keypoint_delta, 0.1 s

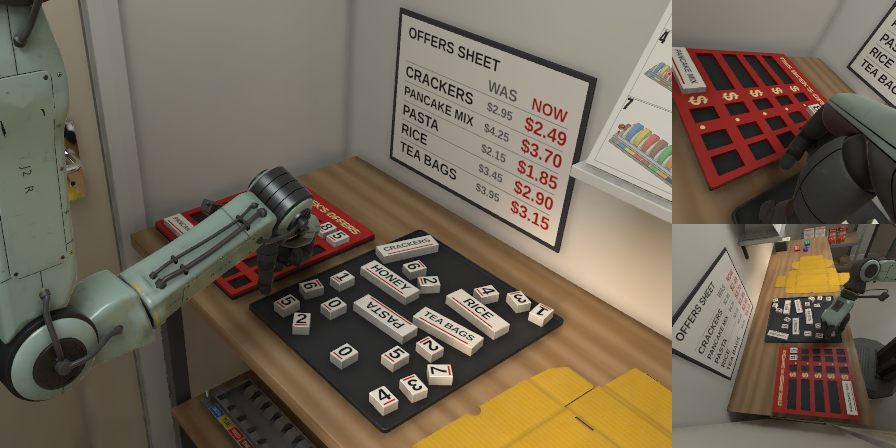R -84 718 985, -17 98 8, 27 -3 96, 24, tips 19 26 149, 20 86 150, 8 53 89, -14 49 79. Camera 775, 1 53 85, 100 -2 0

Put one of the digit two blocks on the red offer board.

R526501464507500494496501487t500500500i500499500m500499500r500500500
